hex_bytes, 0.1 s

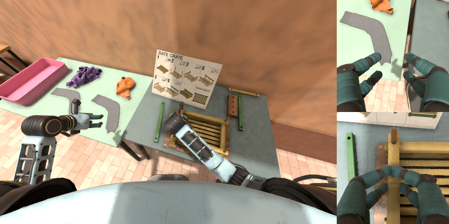R 62 579 324, 16 82 55, 96 -1 -28, 0, tips 19 -7 128, 19 4 127, -19 17 131, -19 -15 131. L -358 503 280, 9 82 57, 99 0 -15, 38, tips 19 27 131, 19 -27 131, -19 -27 131, -19 27 131. Base. Head 0 57. Camera 1488, 0 84 54, 100 0 0

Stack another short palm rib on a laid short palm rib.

800800800800800800DB08007588278008CD8408008CD84080072684D800800800800800800A8B800800800800800800800800800800800800800800800800800
